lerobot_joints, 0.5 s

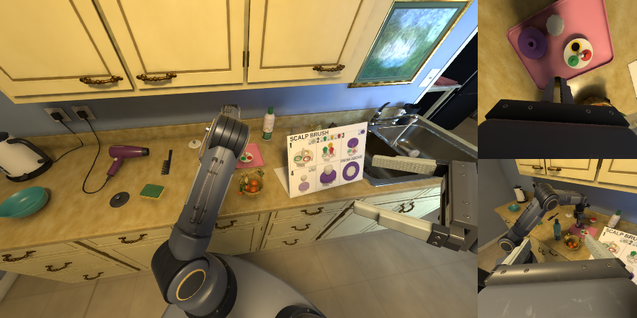R joints -36 -27 -14 108 30 66 118, 277 -98 1383, 26 89 -38, 96 -27 4, 110. L joints -18 53 -55 65 25 67 157, 599 328 1029, 9 1 -100, 8 -100 0, 11. Torso joints 579. Base. Head 25 46. Camera 44 34 1595, 63 30 -71, 43 -90 0
{"right_j1.pos": -35.9, "right_j2.pos": -27.4, "right_j3.pos": -13.6, "right_j4.pos": 107.6, "right_j5.pos": 30.3, "right_j6.pos": 66.3, "right_j7.pos": 118.4, "right_grip.pos": 100, "left_j1.pos": -18.0, "left_j2.pos": 52.6, "left_j3.pos": -55.3, "left_j4.pos": 65.1, "left_j5.pos": 25.3, "left_j6.pos": 66.7, "left_j7.pos": 157.5, "left_grip.pos": 10, "t1.pos": 579.5, "forward.pos": 0.0, "left.pos": 0.0, "turn_left.pos": 0.0, "pan.pos": 25.4, "tilt.pos": 45.6}

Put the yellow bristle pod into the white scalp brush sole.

{"right_j1.pos": -35.9, "right_j2.pos": -27.6, "right_j3.pos": -13.5, "right_j4.pos": 107.8, "right_j5.pos": 30.2, "right_j6.pos": 66.3, "right_j7.pos": 118.5, "right_grip.pos": 100, "left_j1.pos": -11.7, "left_j2.pos": 69.1, "left_j3.pos": -60.2, "left_j4.pos": 39.2, "left_j5.pos": 35.9, "left_j6.pos": 77.3, "left_j7.pos": 172.1, "left_grip.pos": 7, "t1.pos": 579.9, "forward.pos": 0.0, "left.pos": 0.3, "turn_left.pos": 0.0, "pan.pos": 25.4, "tilt.pos": 45.6}
